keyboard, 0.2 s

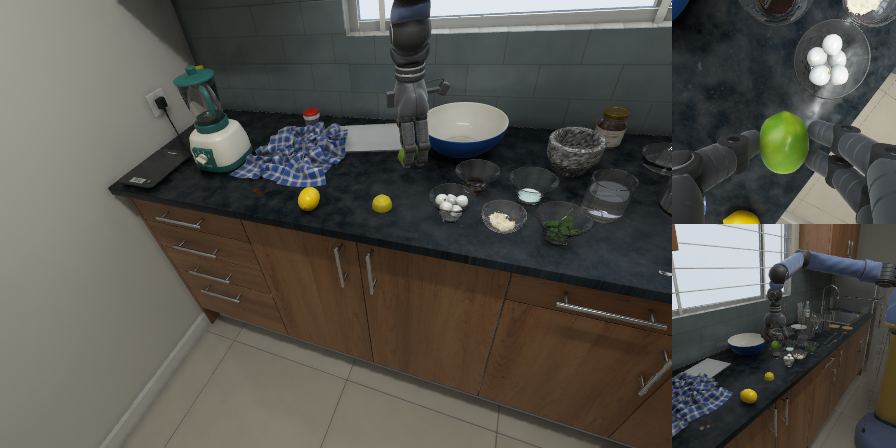R 111 473 759, -1 100 -1, 9 -1 -100, 41, tips 0 -32 177, 15 32 178, -15 31 178. Camera 641, -9 66 74, 99 14 0

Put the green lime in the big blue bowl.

> d31 f1 w35 x15
